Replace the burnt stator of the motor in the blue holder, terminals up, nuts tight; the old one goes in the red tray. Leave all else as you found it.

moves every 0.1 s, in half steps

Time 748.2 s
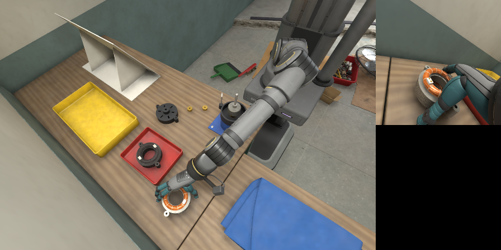C557 R477656276484592464402480493081t513481598i518599599m504598600e567601349

Rt500503502i500494503m500498502
Rt500505503i500492504m500495503
Rt500505503i500493504m500495503
Rt500504502i500499500m500494503
Rt500504502m500495503
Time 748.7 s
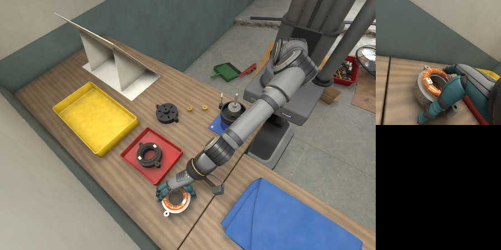C557 R477656276484592464402480493081t512484601i518596601m504593603e566601349

Rt501502500m500495502
Rm500495501
Rm500495500
Rm500495500
Rt500509503i499487505m500497501
Rt500532504i499473507m500490501
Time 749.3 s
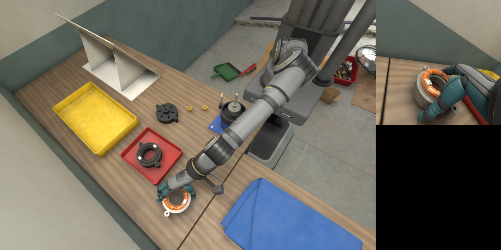C557 R477655277484592464402480493081t513487601i518594602m504586605e566601349

Rt502554498i499459505m500481500
Rt503558493i498456503m500478499
Rt504556492i498457502m500477499
Rt504556492
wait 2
R499498498
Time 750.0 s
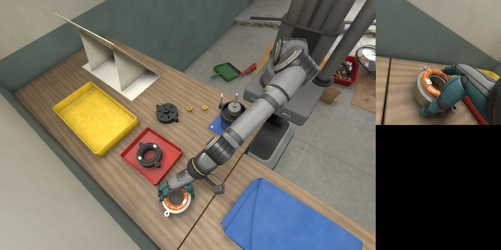C557 R477655277484592464402480493081t513493604i519591603m503587606e567601349

R499488498
R499470498
R500452500m501474498
R501434502500498500500
R507428503500496500500
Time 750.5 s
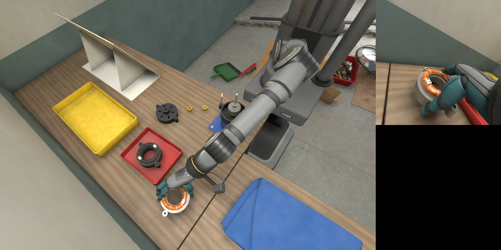C557 R477648276485592465402481492081t512494604i519592603m502588606e567599350

R516426504500490500500
R528432504500482500500
R544440507500474500500
R554450508500466500500
R565454508500460500500
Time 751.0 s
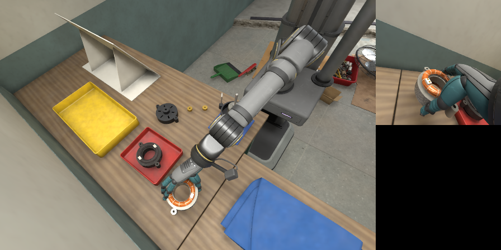C557 R485637277491592463405481476081t512494604i519592603m502588606e569589357

R571454506500456500500
R576452506499454498500t503553492m503472498
R576450506499454498500
R574450507499454498500
R576450506498454501500
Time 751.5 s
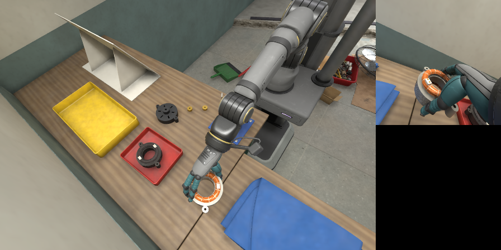C557 R502628278504592462418481446081t512494604i519592603m503588606e569576371

R575450504498454501500
R575450504500452500500
R575450504499452498500
R576452506499452498500
R578452505499454498500
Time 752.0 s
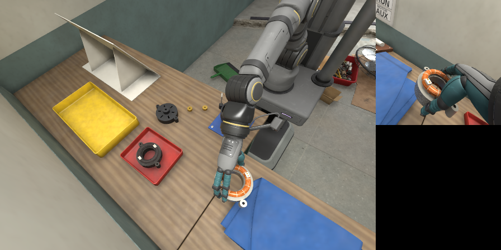C557 R518619279516592465441480422081t512494604i520592603m503588606e568572381

R575450504499454498500
R575452504499454498500t505553492i496456503
R575452504499454498500
R574452502499454498500
R572452503501454497500
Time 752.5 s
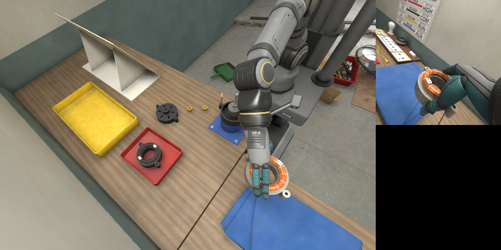C557 R535610280526592472471480406081t513494604i518592603m502588606e569570385

R565458503501460497500
R555464502499466498500
R540472501499476498500
R527478502499482498500
R514486503
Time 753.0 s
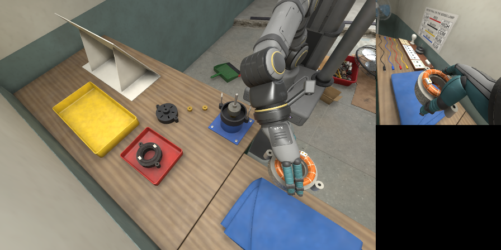C557 R545605280532592479491481402081t513494604i518592603m502588606e569570384

hold
R501492502500498500500
Rt502552492i498455503m503471498
hold
hold
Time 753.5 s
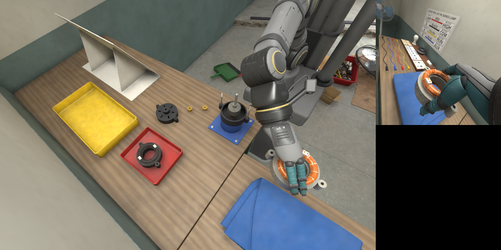C557 R546604280533592479492481402081t513494604i518592603m502588606e568570384

B496495500
B489486500
R497492507 B481474500
B474464500
B468455501
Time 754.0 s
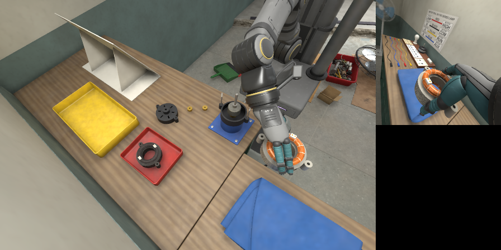C557 R542604293533592480492481402081t513494604i518592603m502588606e565570394

B463449501
R500494504 B459445501
Rt501551493 B458444500
B459444501
B462447501
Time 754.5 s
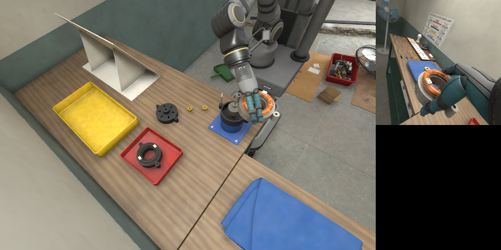C557 R534604326533592480493481402081t512494604i518592603m502588606e557570426

B465452501
B470460500
B477469500
B485480500
hold
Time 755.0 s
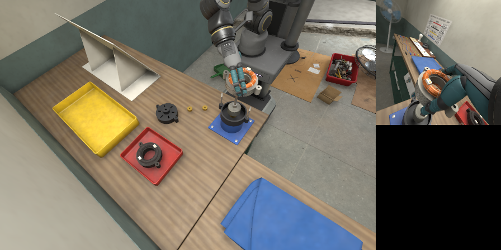C557 R529604346533592479493481402081t512494604i518592603m502588606e551570448

hold
hold
hold
R498492504
Rm503470498
hold
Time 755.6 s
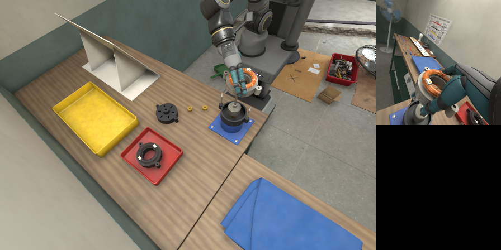C557 R529604345533592480493481402081t512494604i518592603m503588606e551570448

hold
R492496502
R486502504
R486516504
R490530503
R496540505497500499500
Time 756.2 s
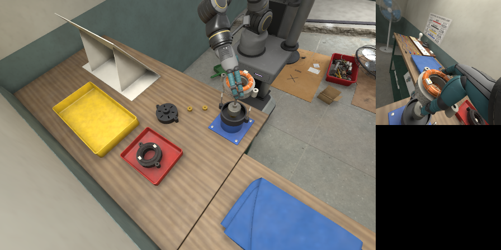C557 R527608345533592480493481402081t512494604i518592603m503588606e550571448

R498542504
R499538503
R499528503
R498516504
hold
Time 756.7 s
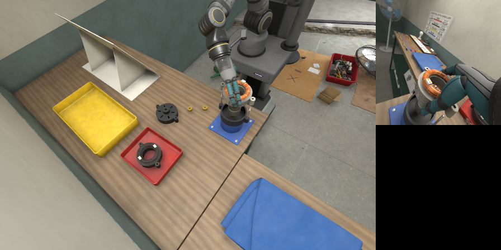C557 R527616345533592479493480402081t512494604i518592603m503588606e550571448

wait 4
R501492502
Rt503550493m503469497
hold
R499492503
hold
hold
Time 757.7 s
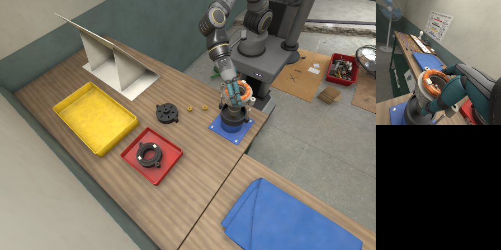C557 R527616345533592479493480402081t512494604i518592603m503588606e550571449

R498496501499500498500
R498500501
R497504499496500498500
R499506498495500496500
R499508498
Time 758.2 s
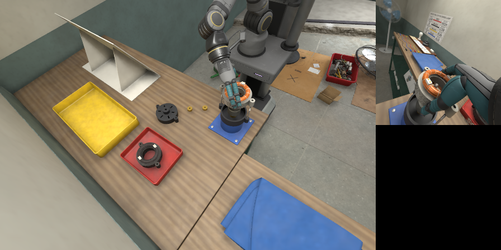C557 R527618345535591477492478403081t512494604i518592603m503588606e549571448

R500508500
R498508501
R499508503
R499508503
R499508503
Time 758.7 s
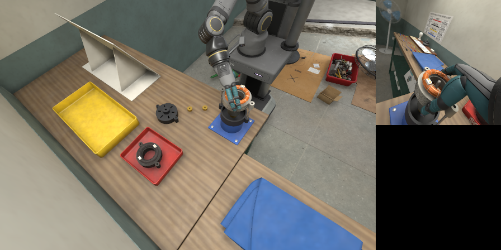C557 R527621344535591477492478403081t512494604i518592603m503588606e548572448

R499508503t504549493i497455502
R498508501
R499508503
R499508503
R499508503
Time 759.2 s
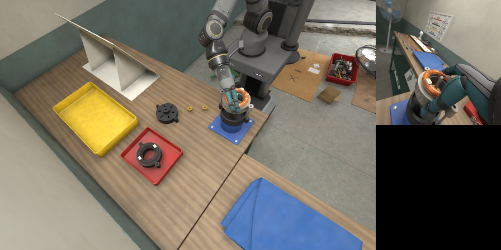C557 R527624344535591477492478403081t512494604i517592603m503588606e548572448

R499508503
R499508503
R499508503
R499508503
R499508503
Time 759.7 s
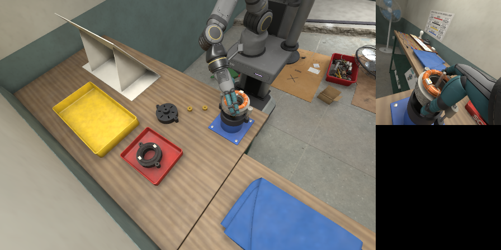C557 R527627344535591477492478403081t512494604i517592603m503588606e547572448

R499508503
R499508503
R499508503
R499508503
R499506503
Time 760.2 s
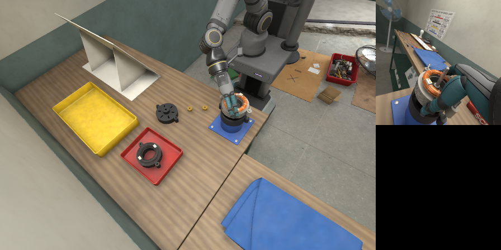C557 R527631344535591477493478403081t512494604i517592603m503588606e546573447

R499506503
R498508501
R498508501
R499508503
R499508503
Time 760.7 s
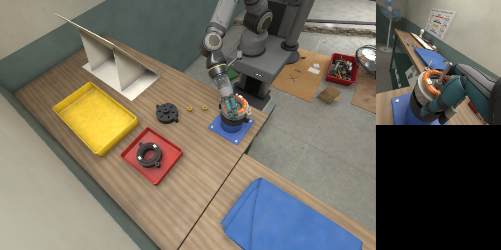C557 R527633344535591477493478403081t512494604i517591603m503588606e545573447

R499508503
R499508503
R498510501
R498510501
R498494501500500500500
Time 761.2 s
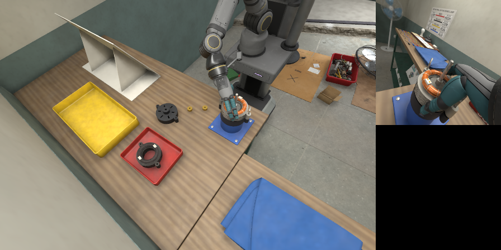C557 R527634345535591478493479402081t513494604i517591603m503588606e545574446

R498492501497502499500t501549494m502468498
R498492501497502499500
hold
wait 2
R498496501
R498498501497504499500
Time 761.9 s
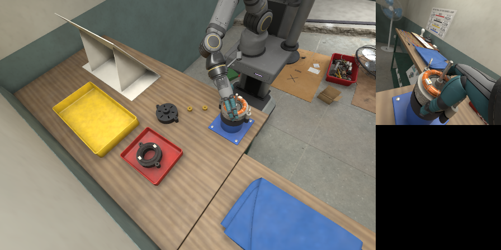C557 R527634345535591478493479402081t513494604i517591603m503588607e545574446

R498502501
R498504501
R499508503
R498510501
R498512501
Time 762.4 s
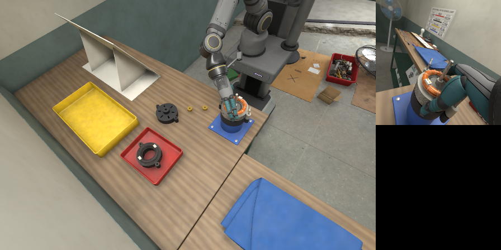C557 R527634345535591478493479403081t513494604i517591603m503588607e545574446

R498514501
R498516501
R498494501500500500500t500549494m502468497
hold
R500494500500502500500
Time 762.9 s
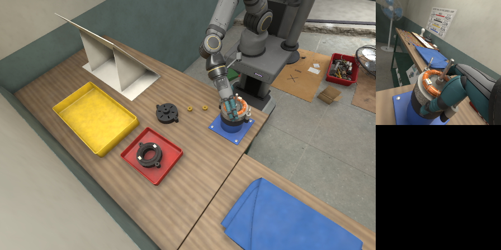C557 R527635345536591478493479402081t513494604i517591603m503588607e544574446

R498494501
hold
hold
R498500501498502501500
R500508500t499538498i499467504m502476499
Rt499513502i499489503m501492501
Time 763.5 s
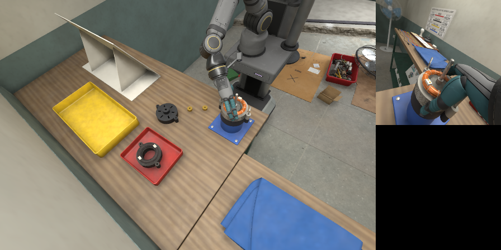C557 R527635345535591477492478403081t513494604i517592603m503589607e544574446

Rt500499500i499500500m500501500
Rt500499500i499500499m500501499
Rt500499500i499501499m500501499
Rt500499500i499501499m500502499
Rt500496499i499505497m500506497
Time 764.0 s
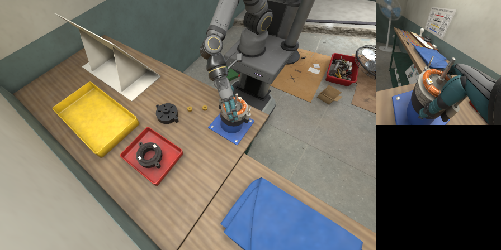C557 R528636345535591477492478403081t513489603i517595601m503592606e544574446

Rt499489495i500508495m500509494
Rt499489494i501506496m500506495
Rt500492495i501502499m500502498
Rt501499499i501497502
Ri500496502
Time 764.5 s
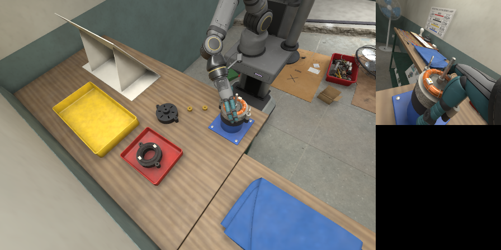C557 R528636345535591477492478403081t513479598i518599598m503598601e544574446

Rt500502501
hold
hold
Rt500501500
R498500501
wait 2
R500474500
R500448500
R500424500
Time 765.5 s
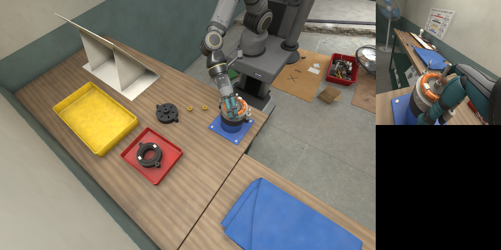C557 R527631345535591477492478403081t513482599i517597599m503598601e545573447

R498418501
R500416500
R496418500
R484422505501502502500
R467432508504506502500
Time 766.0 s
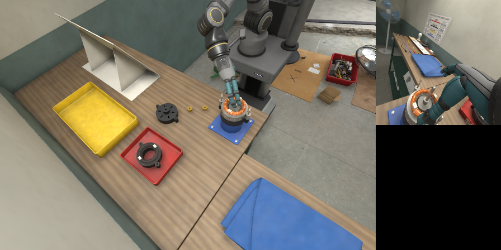C557 R526614345534591477491479403081t513482599i517597599m503598601e549571448

R443454513508514505500
R418476519511520507500
R396496525514526512500
R380508530517528513500
R376526530518532515500
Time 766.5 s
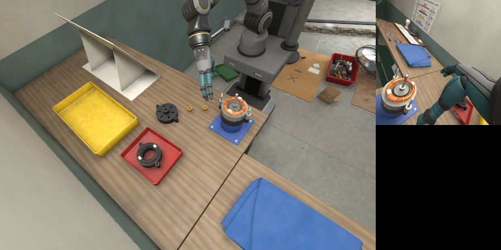C557 R506610349524595481477487404081t513482599i517597599m503598601e546573447

R376546530518532515500
R385564530519532516500
R391576528519532516500
R394582526519532516500
R396584525517532517500
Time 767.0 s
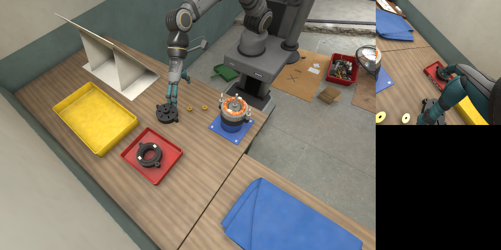C557 R481625355510599491455496411081t513482599i517597599m503598601e540578442

R400580523516530516500
R409574520515528514500
R429558517513522511500
R451540511510514508500
R474520507
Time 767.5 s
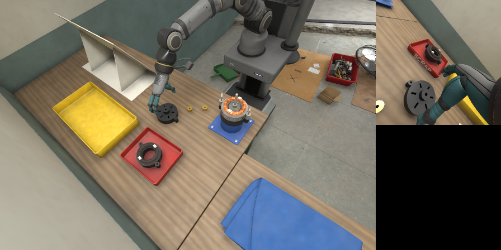C557 R465638359501600500441500419081t513482599i517597599m503598601e535586436

R488508503502504503500
hold
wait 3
Rt500501501i501499501
Rt500503502i501496503m501497501
Rt500506504i502494505m502495503
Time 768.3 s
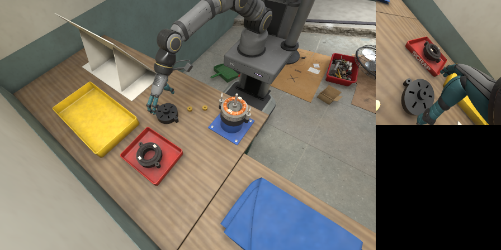C557 R464639359500600500440500420081t513482599i518596600m503597601e535587435

Rt500507504i502493504m502493504
Rm502494503
hold
hold
hold
R498512501t500503501i500498500m500497500
